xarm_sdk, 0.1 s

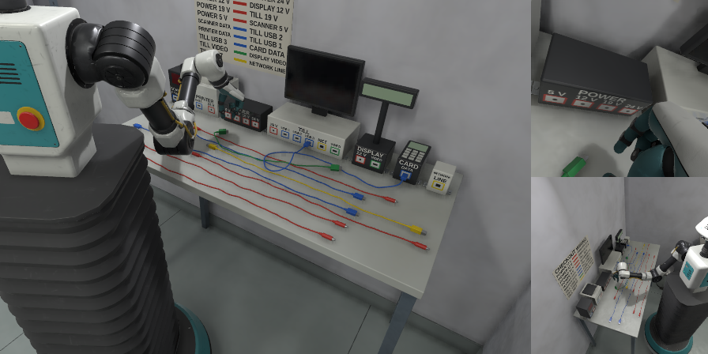R 530 -311 91, -4 16 -99, 53 -83 -16, 13, tips 15 27 125, 15 67 125, 6 43 74, -10 40 66, -21 39 60. Base. Camera -674 -466 695, 81 1 -59, 3 -100 3
arm.set_servo_cartesian([529.6, -311.1, 91.4, -170.6, -2.8, 31.7])
arm.set_gripper_position(119)
arm.move_thumb(15.0, 26.7, 124.6)
arm.move_index(15.1, 66.8, 125.4)
arm.move_middle(6.4, 43.5, 74.1)
arm.move_ring(-10.0, 40.0, 66.2)
arm.move_little(-21.2, 39.3, 59.9)
base.move(0.0, 0.0, 0.0)

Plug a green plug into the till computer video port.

arm.set_servo_cartesian([529.7, -310.2, 89.4, -173.5, -0.9, 40.8])
arm.move_thumb(14.4, 26.8, 124.3)
arm.move_index(14.8, 67.2, 125.5)
arm.move_ring(-10.1, 40.0, 66.3)
arm.move_little(-20.6, 39.4, 59.9)
base.move(0.1, 0.0, 0.0)
